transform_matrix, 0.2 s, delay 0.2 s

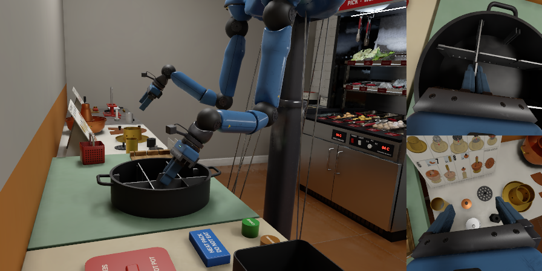R 523 -376 1006, 58 -21 -79, -6 -97 21, 94. L 518 428 876, 60 7 -80, 11 -99 0, 7. Base. Camera 656 1339 1210, -26 -94 -21, -97 26 4
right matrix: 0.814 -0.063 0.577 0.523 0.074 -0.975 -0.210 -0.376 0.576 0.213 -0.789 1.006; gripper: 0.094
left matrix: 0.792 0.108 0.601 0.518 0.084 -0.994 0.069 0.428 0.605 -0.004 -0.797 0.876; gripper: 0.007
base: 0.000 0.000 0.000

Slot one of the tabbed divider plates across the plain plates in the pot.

right matrix: 0.814 -0.063 0.577 0.523 0.073 -0.975 -0.209 -0.376 0.576 0.213 -0.789 1.006
left matrix: 0.792 0.108 0.601 0.518 0.084 -0.994 0.069 0.428 0.605 -0.004 -0.796 0.876; gripper: 0.032
